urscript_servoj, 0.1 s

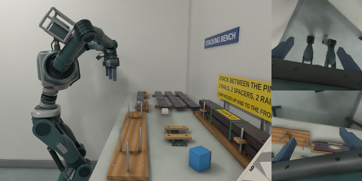R joints 145 50 -128 122 -58 81 -122, 355 -214 227, 0 0 -100, 0 100 0, 110. L joints 132 33 -118 110 -57 78 -115, 397 122 221, 0 0 -100, 0 -100 0, 110. Torso joints 392. Base. Camera 109 -1338 335, 33 93 -16, 94 -34 -1
servoj([2.5275, 0.8775, -2.2360, 2.1270, -1.0195, 1.4118, -2.1375]) # right
rq_move(0) # right
servoj([2.3116, 0.5680, -2.0573, 1.9158, -1.0000, 1.3531, -2.0115]) # left
rq_move(0) # left
set_torso([0.392])
set_base([0.000, 0.000, 0.0000])

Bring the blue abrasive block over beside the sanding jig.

servoj([2.5281, 0.8790, -2.2365, 2.1265, -1.0197, 1.4128, -2.1390]) # right
servoj([2.3121, 0.5661, -2.0566, 1.9146, -0.9990, 1.3538, -2.0109]) # left
set_base([0.003, -0.011, 0.0120])
